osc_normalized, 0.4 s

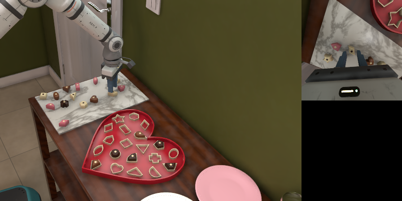R 646 98 834, 1 0 -100, -70 -72 -1, 32. Base. Camera 270 -938 1657, 38 68 -63, 90 -43 8

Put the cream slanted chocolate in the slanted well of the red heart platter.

[0.001, -0.002, -0.093, -0.001, 0.000, -0.028, 0.41, 0.000, 0.000, 0.000]
